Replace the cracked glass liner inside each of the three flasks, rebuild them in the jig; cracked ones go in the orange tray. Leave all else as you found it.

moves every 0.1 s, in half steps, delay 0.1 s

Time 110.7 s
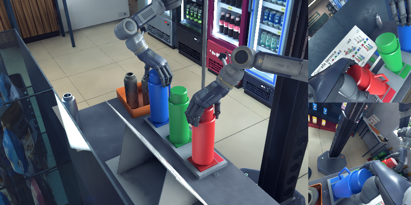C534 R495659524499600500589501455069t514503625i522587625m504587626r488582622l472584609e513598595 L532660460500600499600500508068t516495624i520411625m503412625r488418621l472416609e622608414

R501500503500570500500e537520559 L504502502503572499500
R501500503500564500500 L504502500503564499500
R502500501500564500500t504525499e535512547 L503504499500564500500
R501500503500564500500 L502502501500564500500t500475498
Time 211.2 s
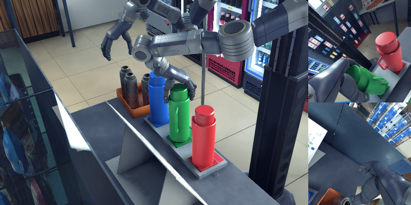C534 R458638543500600500410500457078t515500624i521593625m504593625r488594621l473592608e531631595 L514661492500600500402500480080t514501624i521406625m504407625r487411622l472410609e554594461

L506498499
L507498500
hold
hold
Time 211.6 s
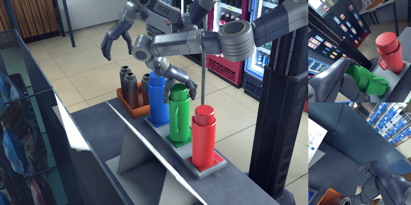C534 R458638544500600500410500457078t515500624i521593625m504593625r488594621l473592608e531631595 L514660492500600500402500480087t515504624i521402625m504403625r487402622l472404606e554594460

L503492500500484500500
L503484500500466500500
L504488498500440500500
L506496499500416500500e535522427
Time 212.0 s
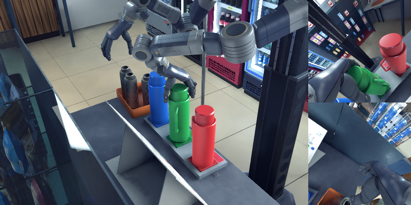C534 R458638544500600500410500457078t515500624i521593625m504593625r488594621l473592608e531631595 L514659492500600500405500468087t515504624i521402625m504403625r487402622l472404606e555594457

L506500499500404500500
L504500498500402500500
L504498498500404500500e570540427
L504498501500404500500
